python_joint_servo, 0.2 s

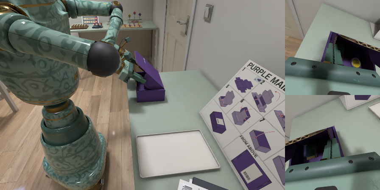R joints 88 23 -115 121 51 -114 158, 495 -83 124, 83 -5 -55, -10 -99 -7, 2. L joints 97 23 -125 123 48 -106 162, 498 101 125, 83 2 -55, 7 -99 8, 2. Torso joints 310. Base. Camera 432 -745 505, 7 81 -58, 100 -9 -1
right.servo_j([1.534, 0.406, -2.006, 2.116, 0.883, -1.993, 2.759])
right.gripper.move(0.002)
left.servo_j([1.690, 0.410, -2.181, 2.154, 0.838, -1.850, 2.819])
left.gripper.move(0.002)
torso.move(0.310)
base.move(0.000, 0.000, 0.000)

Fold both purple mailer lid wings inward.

right.servo_j([1.368, 0.402, -2.018, 2.074, 0.657, -2.134, 2.795])
right.gripper.move(0.000)
left.servo_j([1.508, 0.423, -2.176, 2.118, 0.626, -2.022, 2.859])
left.gripper.move(0.000)
